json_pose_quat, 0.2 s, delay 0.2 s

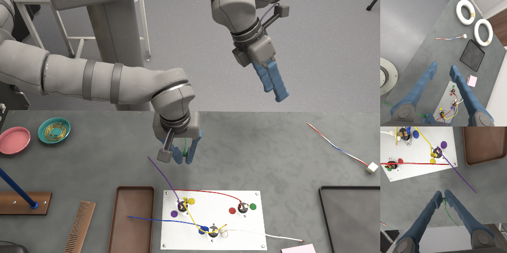R 550 74 67, 5 9 -99, -36 -93 -10, 7. L 512 315 203, 30 42 -86, 93 6 35, 36. Camera 950 -39 805, -54 17 -82, 30 95 0
{"right": {"position": [0.550, 0.074, 0.067], "rotation": [0.048, -0.982, 0.183, -0.017], "gripper": 0.007}, "left": {"position": [0.512, 0.315, 0.203], "rotation": [0.028, -0.633, -0.726, -0.267], "gripper": 0.036}}

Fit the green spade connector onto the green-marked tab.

{"right": {"position": [0.554, 0.119, 0.091], "rotation": [0.157, -0.941, 0.286, 0.089], "gripper": 0.000}, "left": {"position": [0.512, 0.316, 0.203], "rotation": [0.028, -0.633, -0.726, -0.266]}}
